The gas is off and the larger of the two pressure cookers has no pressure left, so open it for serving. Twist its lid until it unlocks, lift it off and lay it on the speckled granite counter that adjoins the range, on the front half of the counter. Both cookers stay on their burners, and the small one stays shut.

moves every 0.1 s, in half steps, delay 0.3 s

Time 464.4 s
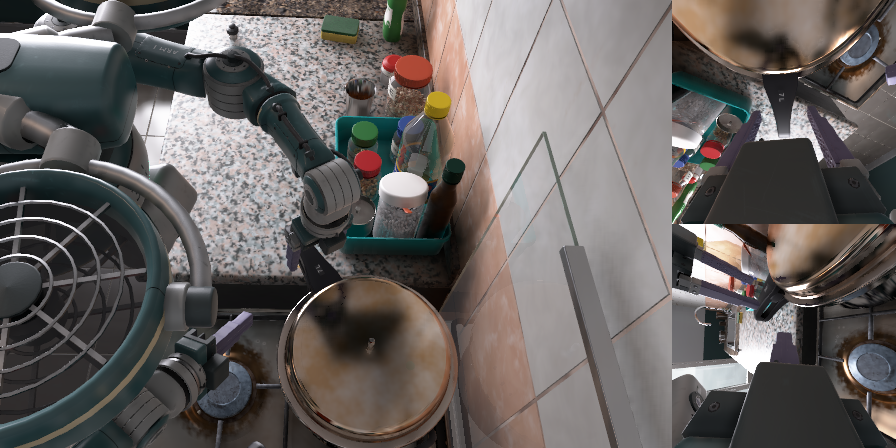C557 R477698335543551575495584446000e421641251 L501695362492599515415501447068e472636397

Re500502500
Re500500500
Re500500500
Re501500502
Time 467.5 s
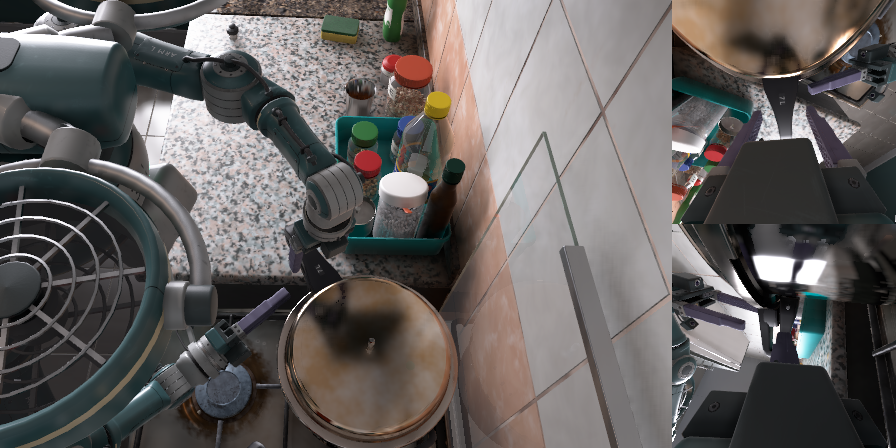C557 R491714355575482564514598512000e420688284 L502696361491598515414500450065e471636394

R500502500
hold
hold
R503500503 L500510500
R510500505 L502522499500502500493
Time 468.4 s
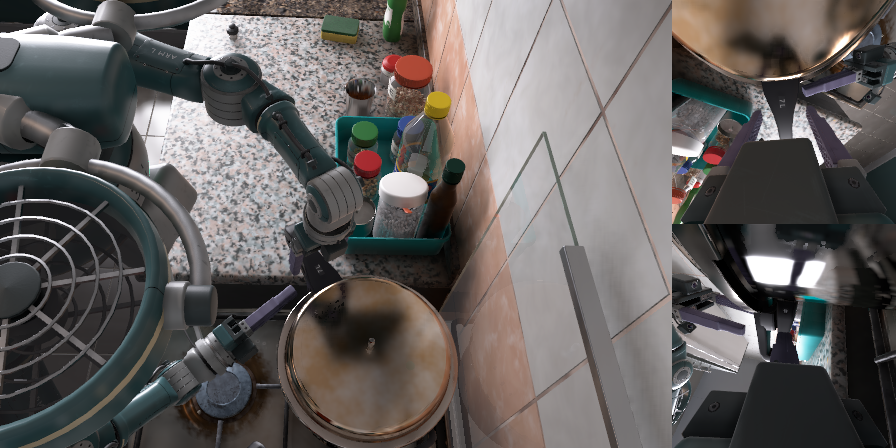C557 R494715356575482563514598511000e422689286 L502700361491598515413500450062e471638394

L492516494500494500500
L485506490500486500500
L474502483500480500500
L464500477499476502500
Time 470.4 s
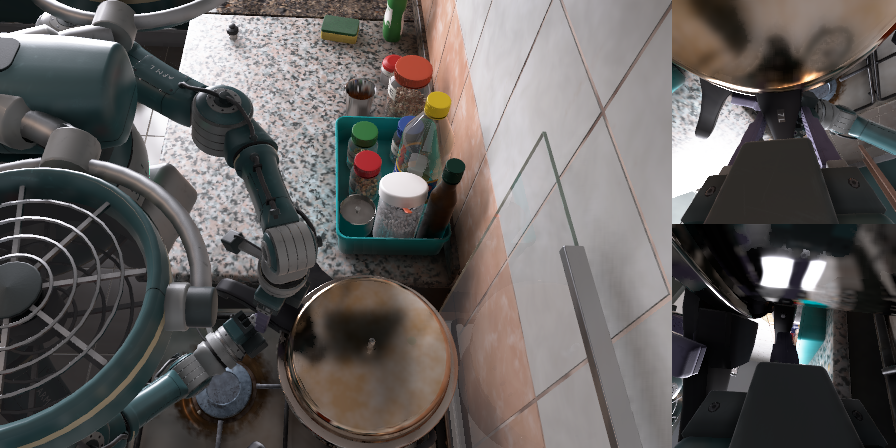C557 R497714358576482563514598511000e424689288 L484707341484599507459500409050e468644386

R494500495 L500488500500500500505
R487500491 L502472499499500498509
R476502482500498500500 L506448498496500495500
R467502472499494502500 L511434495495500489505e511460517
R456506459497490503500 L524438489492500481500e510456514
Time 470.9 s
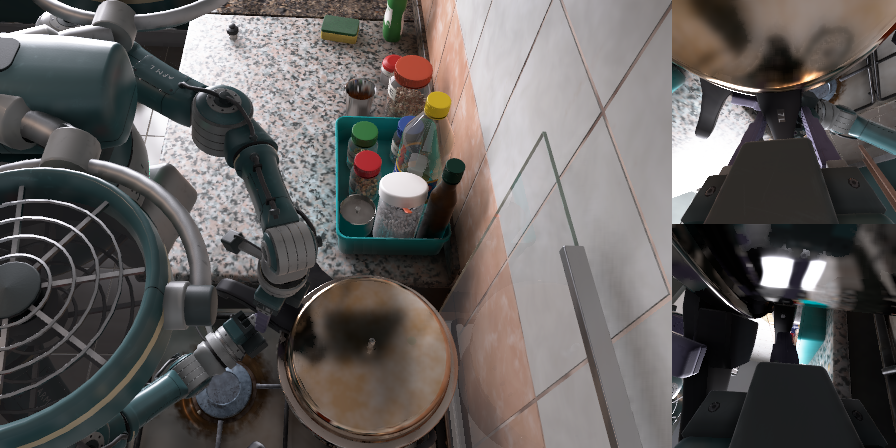C557 R497714358576482563514598511000e423689287 L484705341485599507459500409050e468643386

R452508450497486503500 L540454480488500474490
R449512446497484503500 L557476473485500469500
R450512444497484503500 L569490467482502466493
R449512442497482503500 L575498465483502463500
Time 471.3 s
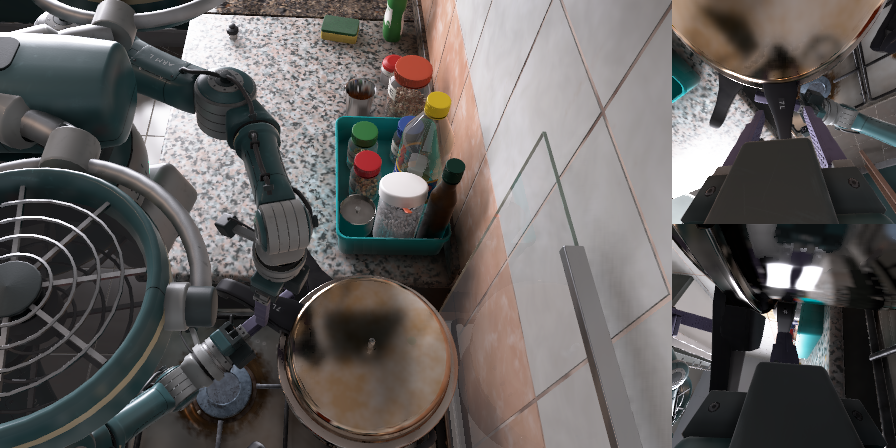C557 R490715351573485566512599510000e420685279 L488694340494600503459500409051e470636389

R449512442497482503500 L577498465482502461494
R453510445497484503500 L575498463482500461500
R457510452497486503500 L573498464480500462495
R466506464499488502500 L571500466482502466500
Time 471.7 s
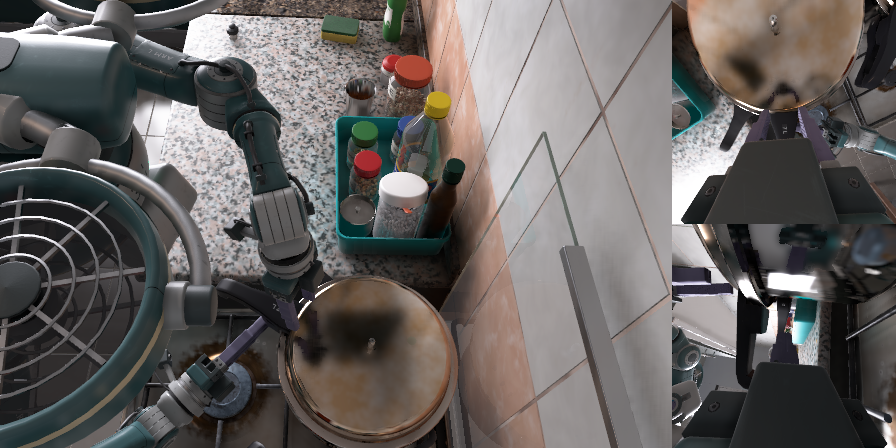C557 R480718340565488575508599509000e419678270 L501692334518598492458500409038e470635390

R478504475498492501500 L568502469485502469500
R490502488 L557508473489500478500
L546514478494500485500
L533516484
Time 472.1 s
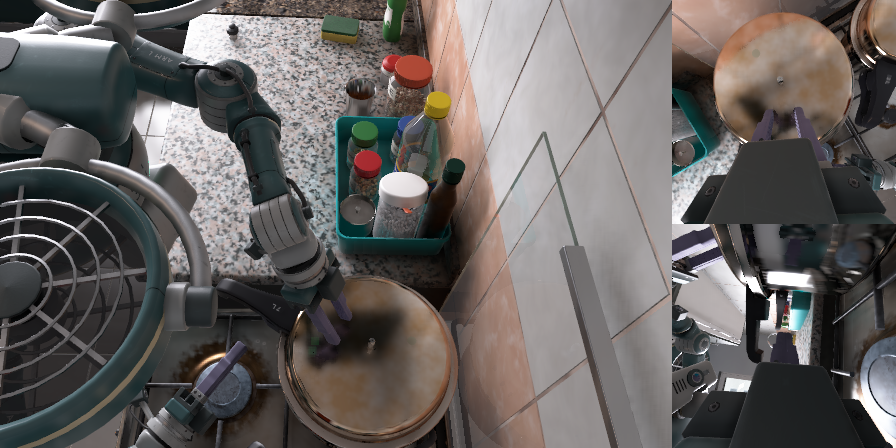C557 R472719331558491581505600507000e419674266 L516691327540589481457500410031e470637390

L520512490
hold
hold
hold
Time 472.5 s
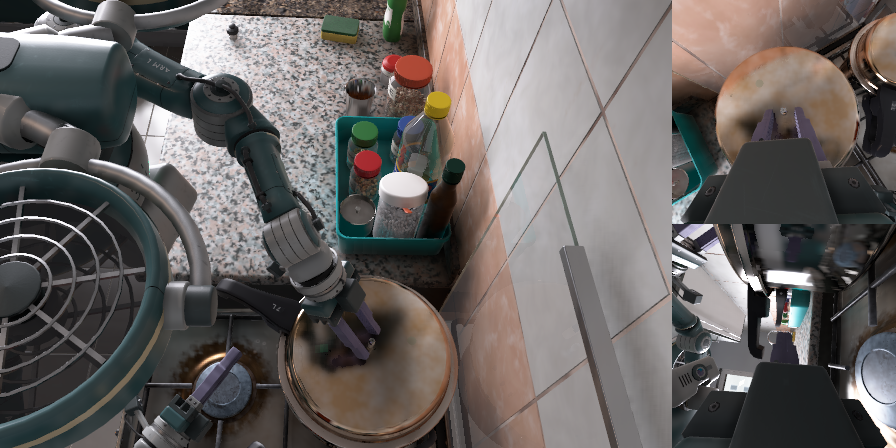C557 R471720330558491581505600507000e419674266 L524693323548585477457500410031e467640384

L502502499500500500489
L502504499
L500504500500500500469
hold
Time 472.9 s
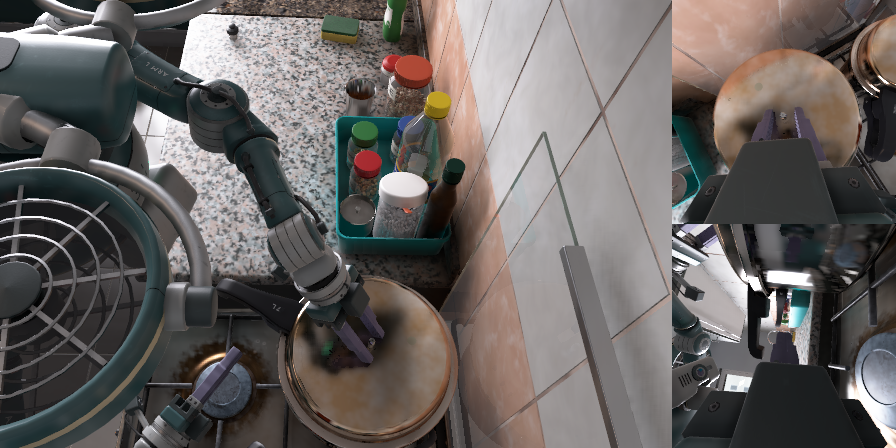C557 R471720330558491581505600507000e419674266 L525694323548585477457500410031e467640384

hold
hold
hold
hold
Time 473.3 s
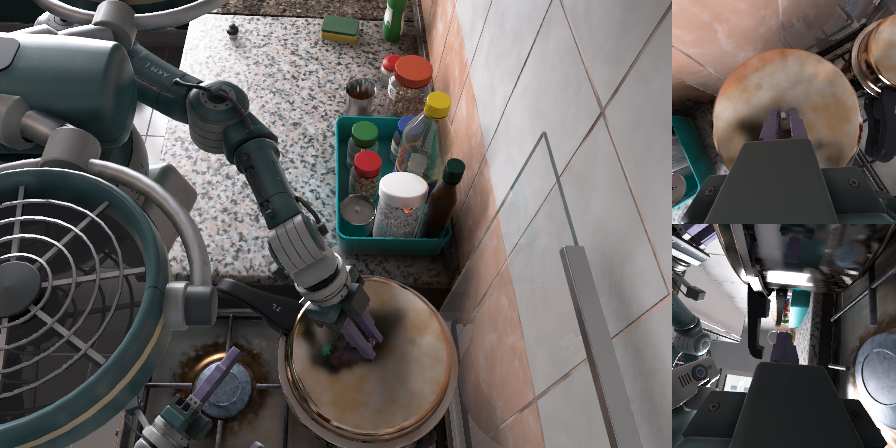C557 R471720330558491581505600507000e419674266 L525694323548585477457500410008e467640384

L500498500
L500494500
L500490500
L500488500
hold
L502490499
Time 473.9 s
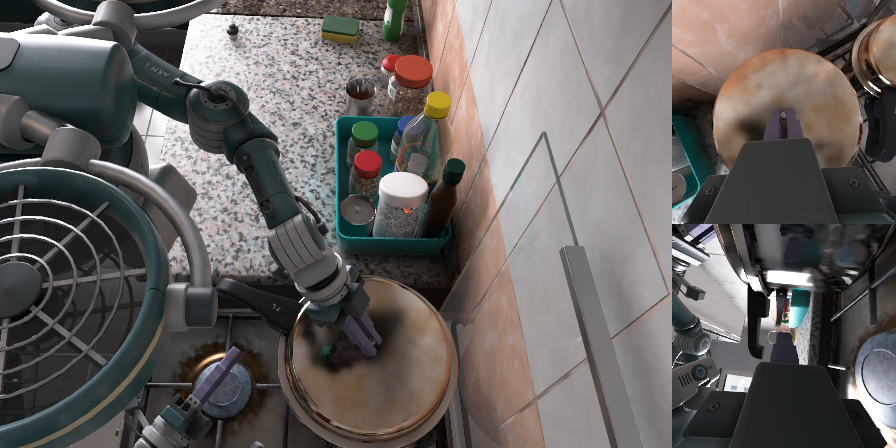C557 R471720330558491581505600507000e419674266 L525694323548585477457500410008e467640384

L500490500
hold
L500490500499500498500
L497484503498498492500
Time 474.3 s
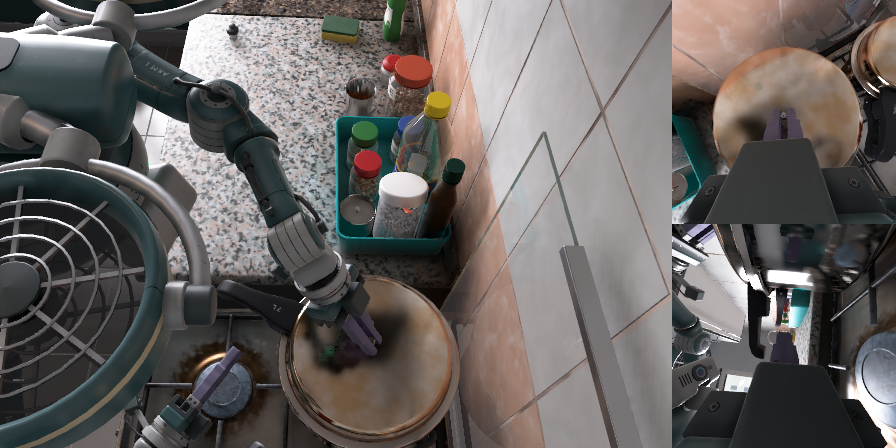C557 R471720330558491581505600507000e419674266 L525693323548585477457500410008e467640384

L491478505493500483500e520484546
L484470509489500478500
L479466513486500475500
R500500500 L473460514486500473500
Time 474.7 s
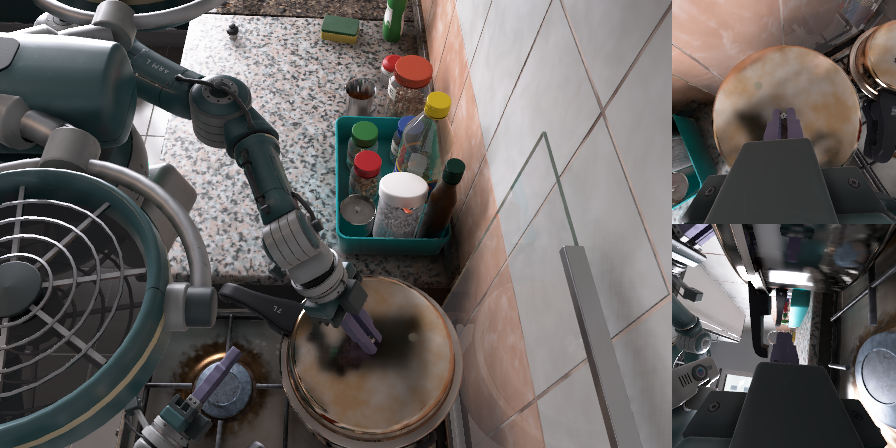C557 R471720330558491581505600507000e419674266 L524691323553581476458501409008e469638388

L465458517487502477500
L460454518490500482500
L458446519495500489500
L460438518498500492500
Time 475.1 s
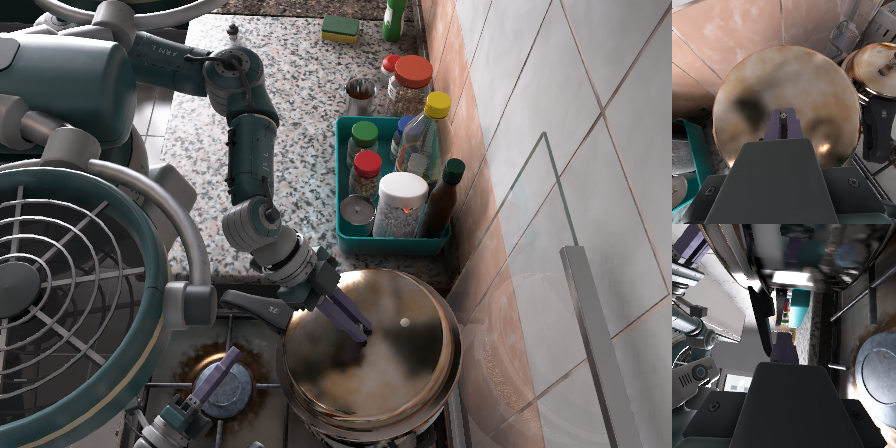C557 R471720330558491581505600507000e419674266 L519684326567567468457500410008e472636400

L471438515499500496500
L485444506
L498456501
L502474499
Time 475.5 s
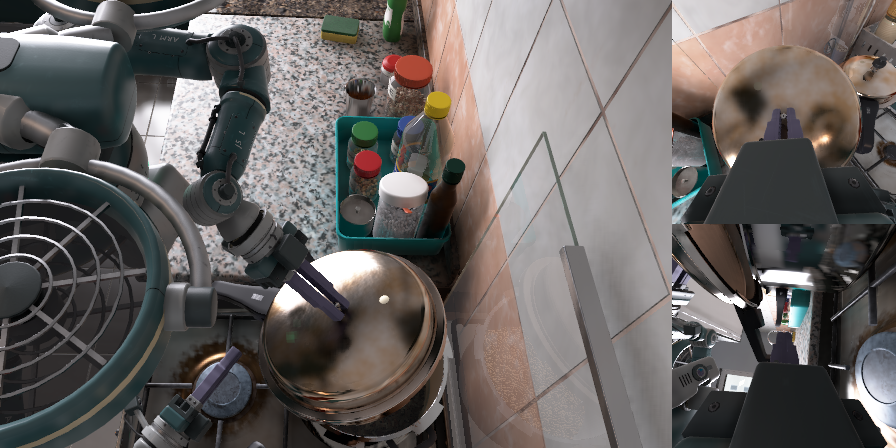C557 R471720330558491581505600507000e419674266 L511674330571562467457500410008e473631405

hold
hold
hold
hold
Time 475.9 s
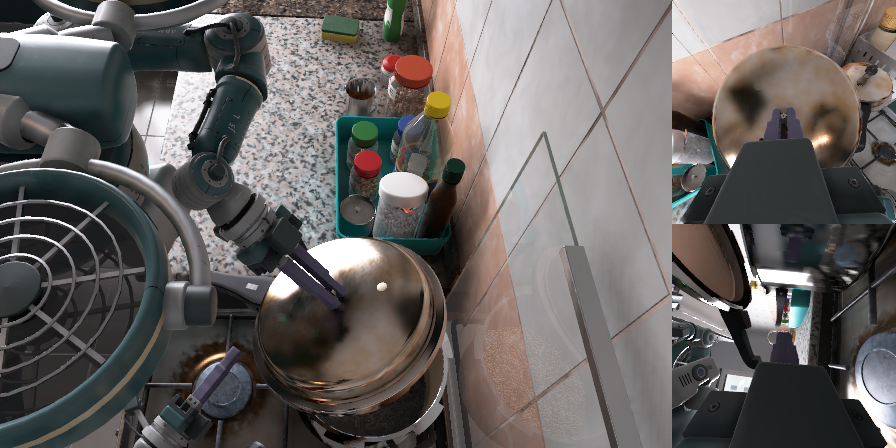C557 R471720330558491581505600507000e419674266 L510669330571562467458500409008e473629405

hold
L502496499
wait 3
E502500
E517500
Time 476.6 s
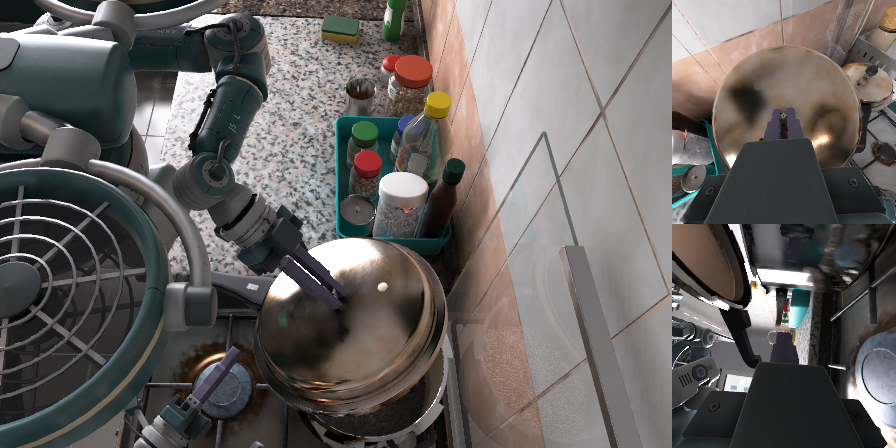C557 R471720330558491581505600507000e419674266 L510669330571562467458500409008e473629405

E545501
E580502
E612503
E633504
E641504
E633504
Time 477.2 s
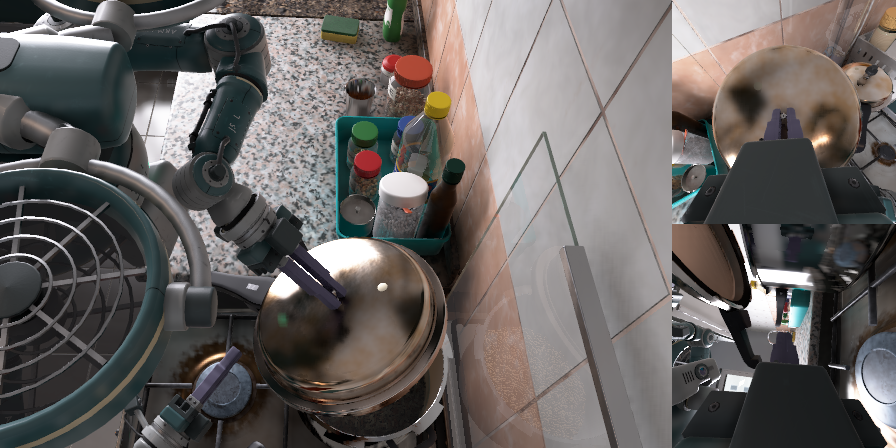C557 R471720330558491581505600507000e419674266 L510669330571562467458500409008e473629405

E612503
E578502
hold
hold
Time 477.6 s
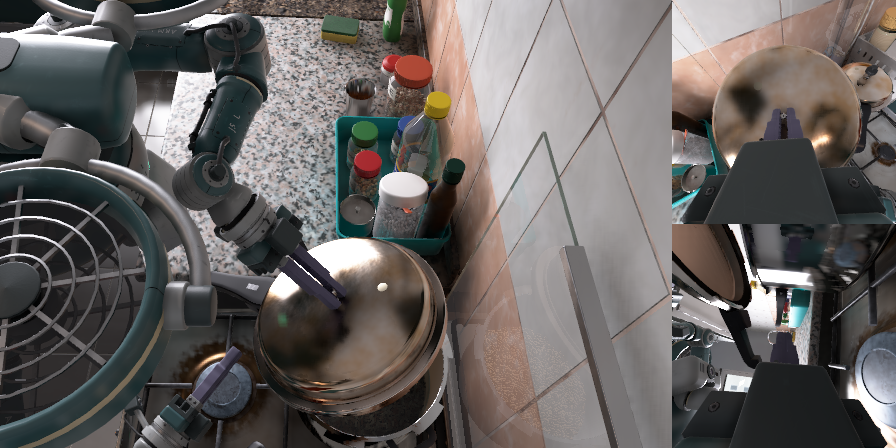C557 R471720330558491581505600507000e419674266 L510669330571562467458500409008e473629405

hold
hold
hold
hold
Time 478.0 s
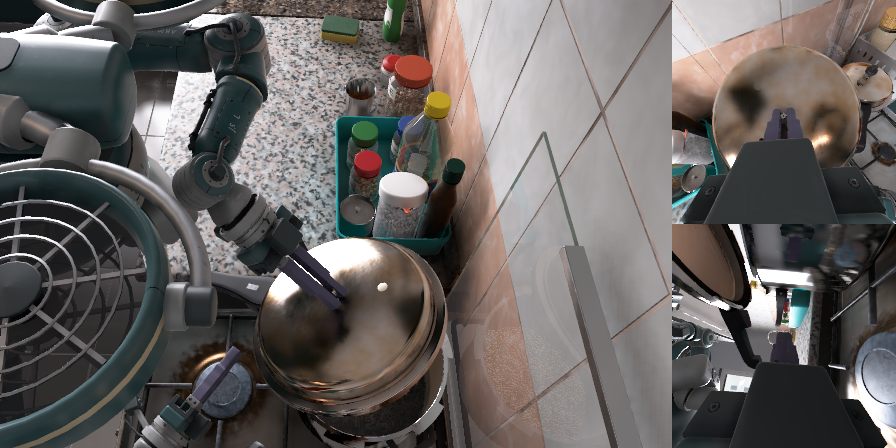C557 R471720330558491581505600507000e419674266 L510669330571562467458500409008e473629405

hold
L498494509500504500500
L493494520500508500500
L487492541500512500500
L483492558500516500500
L480492577500524500500
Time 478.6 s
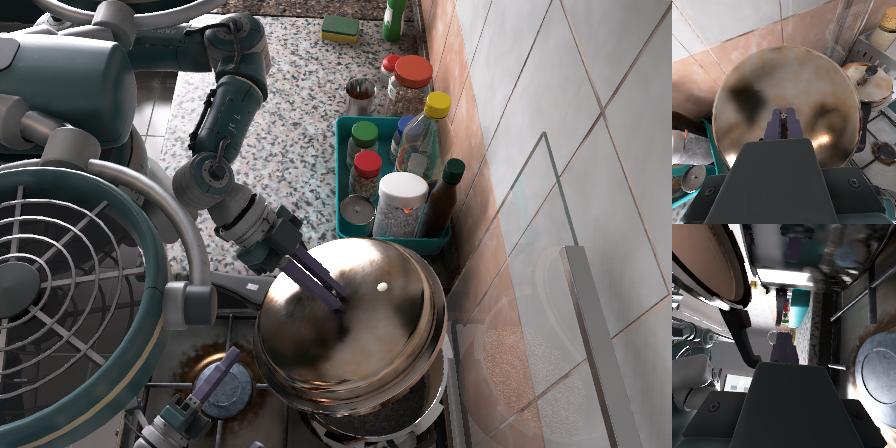C557 R471720330558491581505600507000e419674266 L510669331571562465456500410008e473629408

L477492593500530500500
L475494602502532501500
L477494603503532500500e432496638
L477496603501532498500e413494630
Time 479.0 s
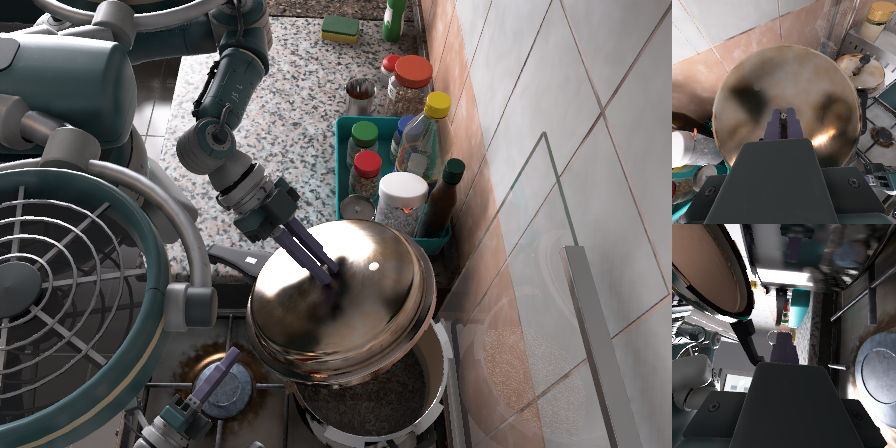C557 R471720330558491581505600507000e419674266 L506668343565562455444499417008e470630429

L477496603501534498500e399496619
L474498603500532500500e391500600
L477498600500530500500
L474500600498528499500
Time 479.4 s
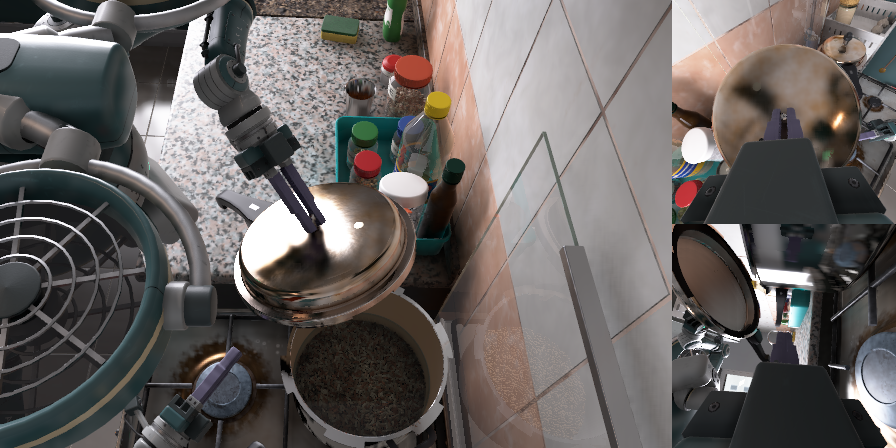C557 R471720330558491581505600507000e419674266 L501668363553562442426500432008e454629454

L473502602498528499500
L467504602498528499500
L464506600498528499500
L457508599498526499500
